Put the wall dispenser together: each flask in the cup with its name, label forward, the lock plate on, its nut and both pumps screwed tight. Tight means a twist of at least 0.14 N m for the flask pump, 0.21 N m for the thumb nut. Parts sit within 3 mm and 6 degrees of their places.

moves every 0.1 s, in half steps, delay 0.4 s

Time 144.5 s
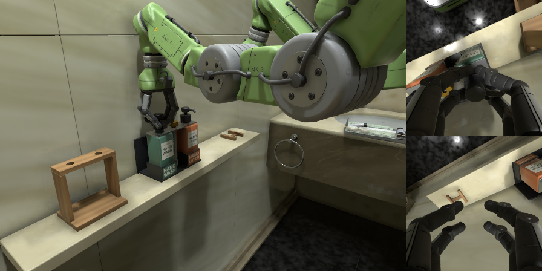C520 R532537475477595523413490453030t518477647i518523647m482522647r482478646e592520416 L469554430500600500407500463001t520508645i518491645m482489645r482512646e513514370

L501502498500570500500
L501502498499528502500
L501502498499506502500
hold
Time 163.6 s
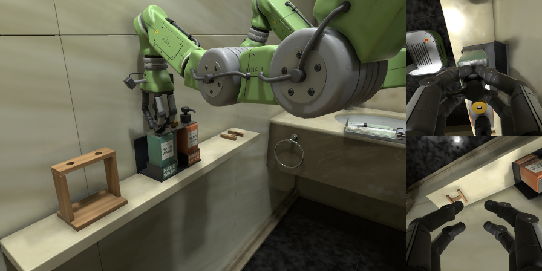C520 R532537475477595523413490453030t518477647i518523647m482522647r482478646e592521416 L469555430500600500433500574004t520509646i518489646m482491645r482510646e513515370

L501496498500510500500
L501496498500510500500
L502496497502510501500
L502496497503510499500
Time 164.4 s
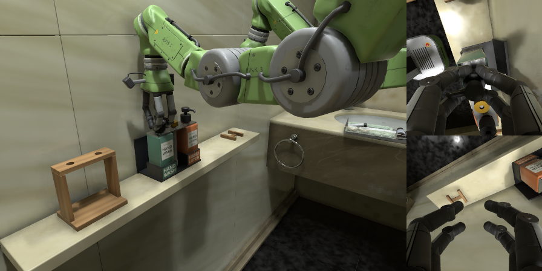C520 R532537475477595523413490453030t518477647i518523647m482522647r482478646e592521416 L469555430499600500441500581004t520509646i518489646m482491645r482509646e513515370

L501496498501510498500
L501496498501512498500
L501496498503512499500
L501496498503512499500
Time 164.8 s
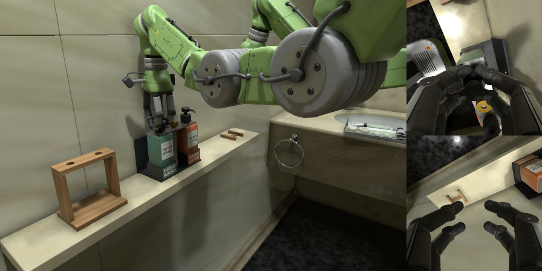C520 R532537475477595523413490453030t518477647i518523647m482522647r482478646e592521416 L469555430499600500446500584004t520509646i518489646m482492645r482509646e513516370

L501498498500500500500
hold
hold
hold
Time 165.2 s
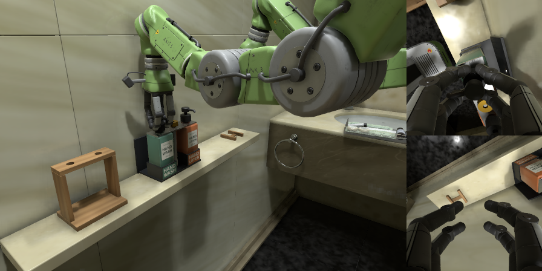C520 R532537475477595523413490453030t518477647i518523647m482522647r482478646e592521416 L469555430499600499451500587005t521508646i518488646m482493645r482508645e513516370

hold
Li500523489m500516491
Lt498494496i500514493m500508495r500490495
Lt498508499i500498498m500491500r500507500
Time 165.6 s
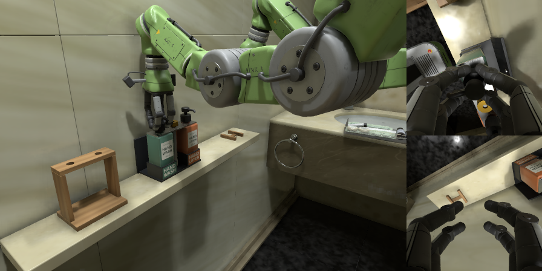C520 R532537475477595523413490453030t518477647i518523647m482522647r482478646e592521416 L469555430498600498450500586005t521509646i518488646m482494644r482507645e513515370

L502496497t498518501i500486500m500480502r500519502
L502482497t498519502i500484501m500477503r500521502
L501464496t498515501i500485500m500477502
L500446493t499505500i500492500m500482501r500507500
L502432489503496499500i500498500m500489500
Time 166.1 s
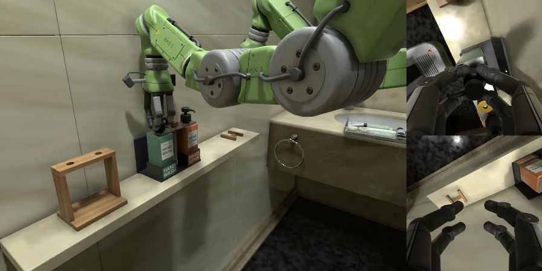C520 R532537475477595523413490453030t518477647i518523647m482522647r482478646e592521416 L469556430498600499450500586011t521512645i518486646m482492644r482510645e513515370

L508428469509472504500t500498500i500502500
L515436443518448509500t500499500m500504500
L522454422524428511500m500507500
L527470410530418510500m500507500
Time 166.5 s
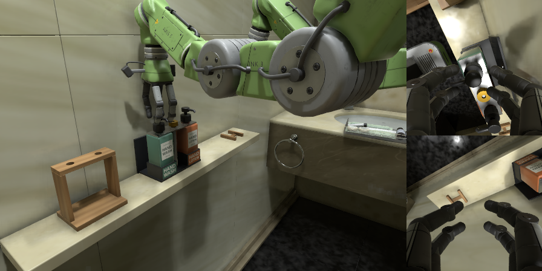C520 R532537475477595523413490453030t518477647i518523647m482522647r482478646e592521416 L470547430498600499450500587044t518529647i518470646m482467646r482528647e513511371

L527482410531420504500
L526486416531430501500m500502500
L519490434522448500500
L514494449516466498500m500501500
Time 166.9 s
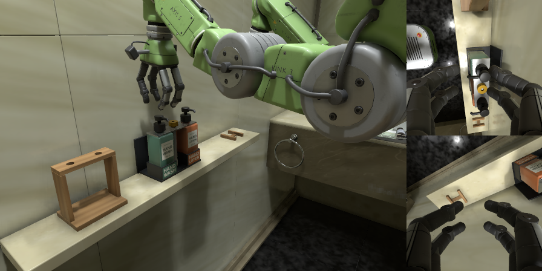C520 R532537475477595523413490453030t518477647i518523647m482522647r482478646e592521416 L472536419490599512421485560041t518528647i518472646m482469647r482528646e519509360

L507498471508482498500e514512478
Le503508495
hold
hold
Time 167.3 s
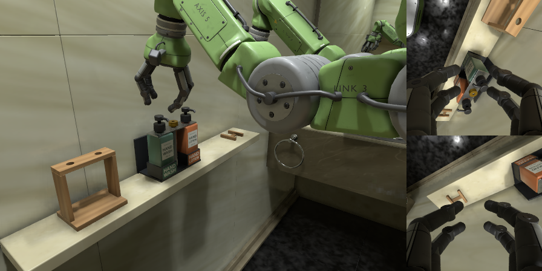C520 R532536474477595523413490453030t518477647i518523647m482522647r482478646e592521416 L477532402480595525404476514041t518528647i518472646m482471647r482528646e532517340

hold
hold
L502500497
L502502497
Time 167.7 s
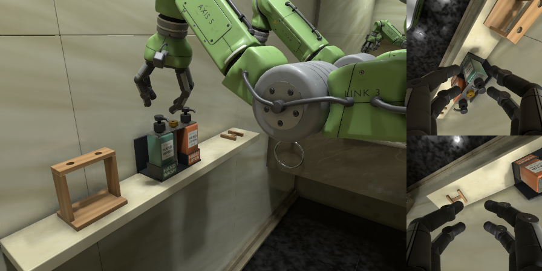C520 R532537475477595523413490452030t518477647i518523647m482522647r482478646e591521416 L477533401479594526404476511041t518528647i518472646m482472647r482528646e532518339

hold
hold
L503500499
hold
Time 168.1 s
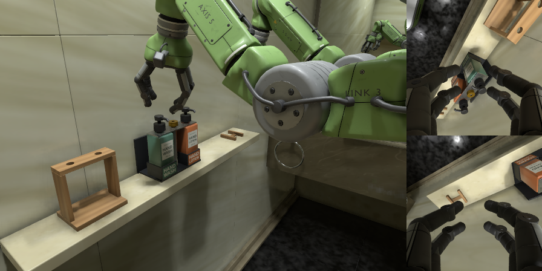C520 R532537474477595523413490453030t518477647i518523647m482522647r482478646e592521416 L477533401479594525404476511041t518528647i518472646m482472647r482528646e532518339

hold
hold
hold
hold
hold
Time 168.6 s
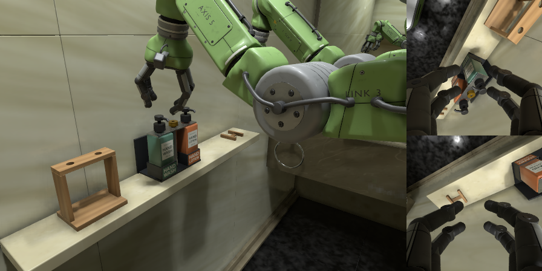C520 R532537475477595523413490453030t518477647i518523647m482522647r482478646e592521416 L477533401479594525404476511041t518528647i518472646m482472647r482528646e532519339

hold
hold
hold
hold
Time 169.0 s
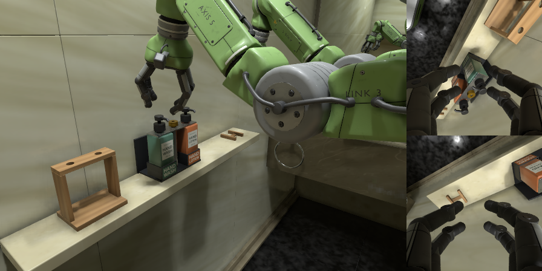C520 R532537475477595523413490453030t518477647i518523647m482522647r482478646e592521416 L477533401479594525404476511041t518528647i518472646m482472647r482528646e532519339

hold
hold
hold
hold
